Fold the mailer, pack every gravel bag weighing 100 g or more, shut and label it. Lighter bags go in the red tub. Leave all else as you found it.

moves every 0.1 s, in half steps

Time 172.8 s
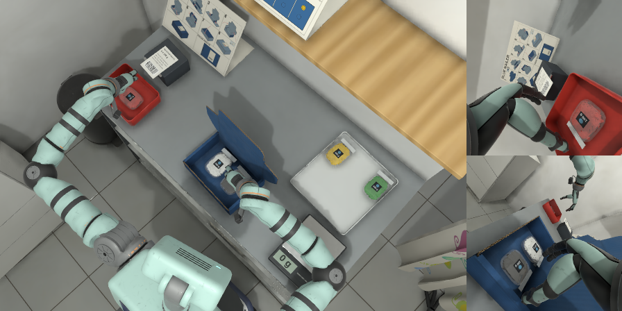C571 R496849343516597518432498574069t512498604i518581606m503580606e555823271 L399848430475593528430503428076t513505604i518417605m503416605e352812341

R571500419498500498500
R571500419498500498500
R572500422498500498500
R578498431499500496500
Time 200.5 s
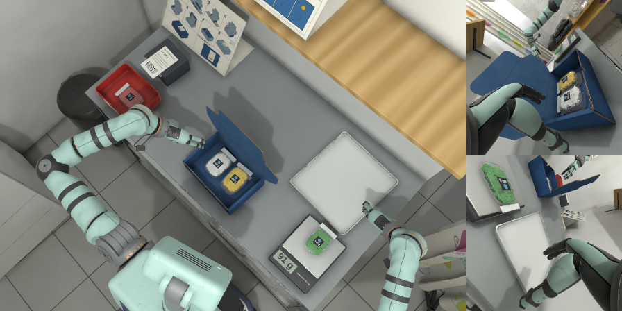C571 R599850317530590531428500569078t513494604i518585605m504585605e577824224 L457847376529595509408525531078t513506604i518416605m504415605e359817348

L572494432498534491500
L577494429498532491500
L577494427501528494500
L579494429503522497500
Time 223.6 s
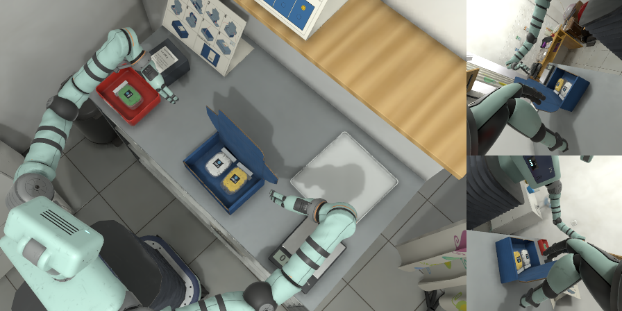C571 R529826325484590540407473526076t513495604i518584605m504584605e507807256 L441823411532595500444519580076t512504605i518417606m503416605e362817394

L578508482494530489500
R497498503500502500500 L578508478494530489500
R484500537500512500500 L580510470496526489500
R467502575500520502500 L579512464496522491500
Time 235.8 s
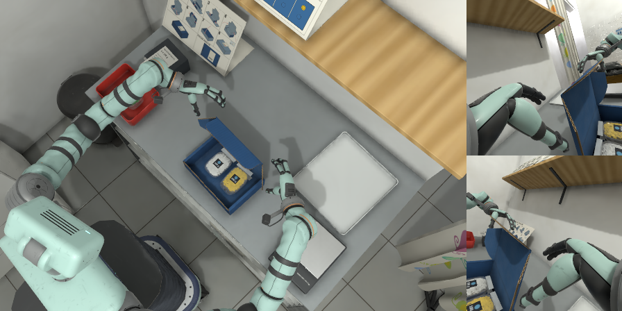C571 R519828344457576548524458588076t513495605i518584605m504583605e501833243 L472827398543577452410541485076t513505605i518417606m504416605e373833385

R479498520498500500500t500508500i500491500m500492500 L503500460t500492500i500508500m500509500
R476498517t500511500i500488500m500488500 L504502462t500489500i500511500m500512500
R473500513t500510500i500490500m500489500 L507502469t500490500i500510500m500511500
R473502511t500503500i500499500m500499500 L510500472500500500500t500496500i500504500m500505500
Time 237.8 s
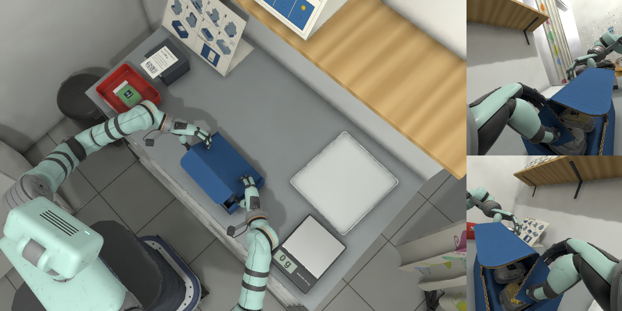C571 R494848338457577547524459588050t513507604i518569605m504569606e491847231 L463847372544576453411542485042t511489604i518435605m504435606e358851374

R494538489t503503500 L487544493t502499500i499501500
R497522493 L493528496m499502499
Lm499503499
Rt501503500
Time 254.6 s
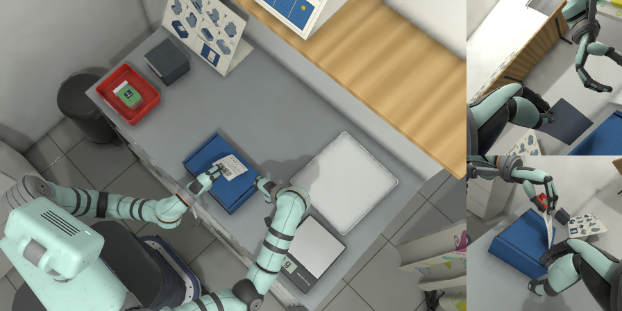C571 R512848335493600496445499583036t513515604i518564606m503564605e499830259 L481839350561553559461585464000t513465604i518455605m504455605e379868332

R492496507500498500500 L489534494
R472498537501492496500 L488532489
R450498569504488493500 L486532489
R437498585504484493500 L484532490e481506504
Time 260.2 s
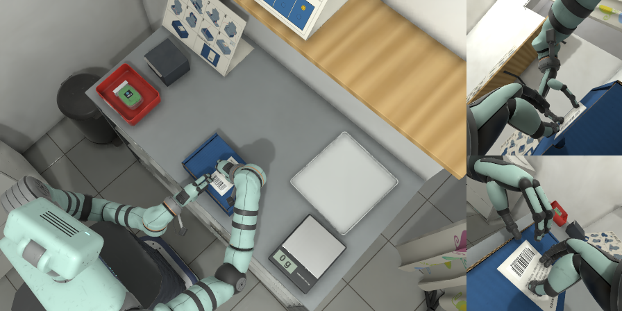C571 R484858353500600500432500574036t512515604i517563605m503564606e487838271 L467851347562558554456582463033t513483605i517438605m504438606e364872331

R490504492m500502501 L420464567486514515500e436494568
R481504484 L422462569486514517500e439486573
R478504479 L433460575486514517500e451478573
R478504477e495518487 L444458580488512516500e463470578
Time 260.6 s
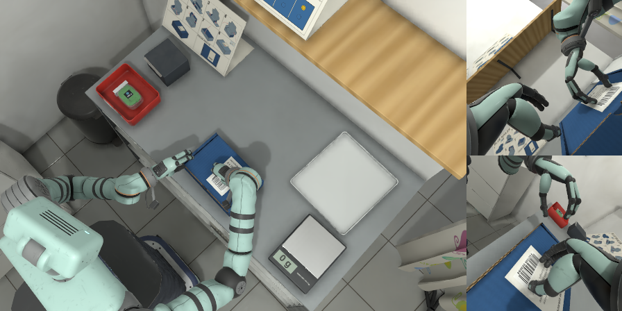C571 R480858350500600500432500574036t512515604i517563605m503564606e487840268 L451844363559570540442571460040t512487605i517435605m504434605e351869347

R480504477e493516486 L449456583490510516500e468460583
R480504479498500500500 L451454586490510516500e467450587
R478504479m501502500 L453454586488510516500e461438588
R480500479 L456458579488508516500e458432579
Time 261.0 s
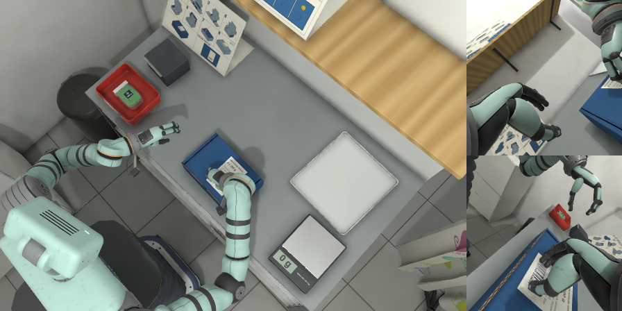C571 R476858346500600500433500574036t512515604i517563605m503564605e487843265 L441835382552580530431560460040t512487605i517435605m504434605e342858366

R487478485t501500500 L471472547e473454547
R498454489498502500500 Le493486515
R521446480500506502500m500499500 L500496498500500500500
R541450464502510502500m500498500
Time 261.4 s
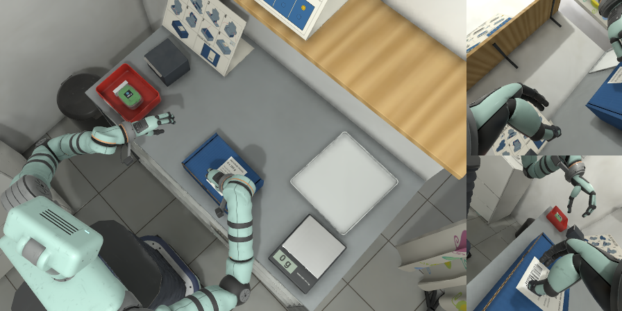C571 R478850342500600500435500576037t513515604i517563605m504565606e490840263 L438833386551582528429558460040t512487605i517435605m504434605e338852372

R554456450503514503500
R561462444503516503500 L499498496
R566464443503516503500e526488448
R567464445503516503500e521488451
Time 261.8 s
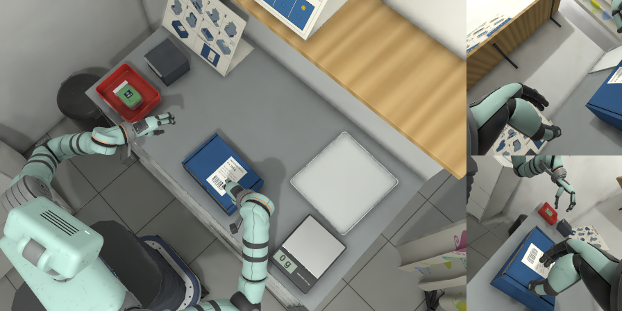C571 R492841331498600503445496583036t513515604i517563605m504564606e497836252 L438833386550582528429558460040t512487605i517435605m504434605e338852372

R567464445503516503500e521484449
R566464443503518503500e519482449
R566464443503518503500e517480450
R560468448503516503500e514480456
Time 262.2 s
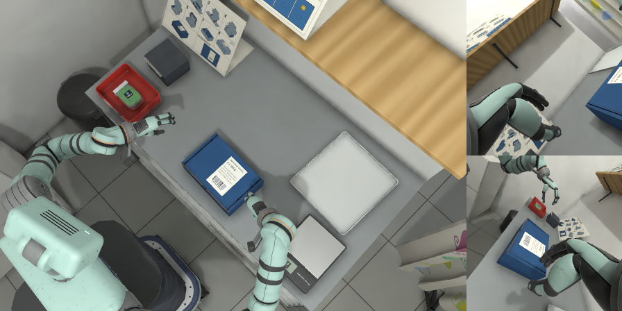C571 R507834318497600507457492590036t513515604i517563605m504564606e501833240 L438833386550582528429558460040t512487605i517435605m504434605e338852372

R536480467e509488475
R511492488
hold
hold
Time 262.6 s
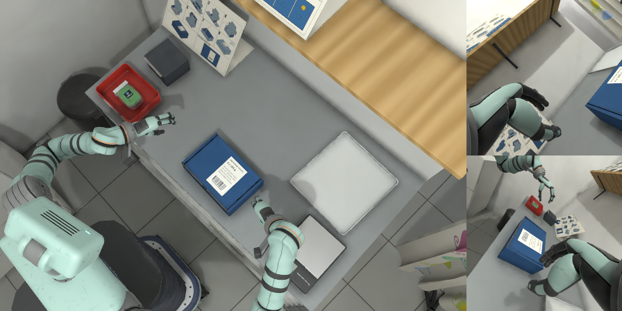C571 R510833316496600507459492591036t513515604i517563605m504564606e503831236 L438833386550582528429558460040t512487605i517435605m504434605e339852372

hold
hold
hold
L498496498
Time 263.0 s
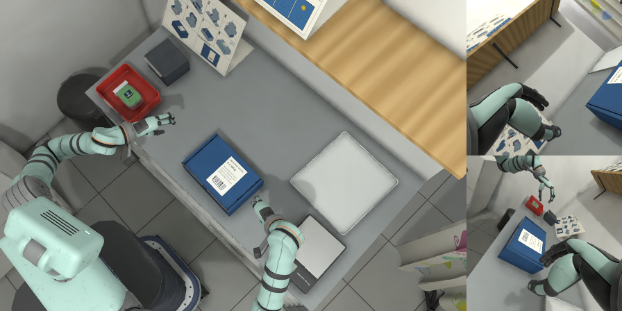C571 R510832316496600507459492591036t513515604i517563605m504564606e503831236 L438833386550582528429558460040t512487605i517435605m504434605e338852372

hold
L498498498
hold
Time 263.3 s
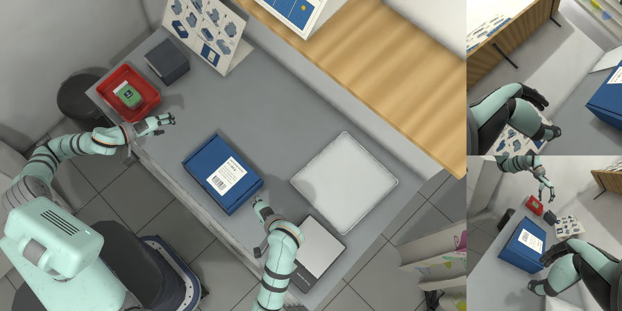C571 R510833316496600507459492591036t513515604i517563605m504564606e503831236 L438833386550582528429558460040t512487605i517435605m504434605e339852372

hold
hold
hold
hold
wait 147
done
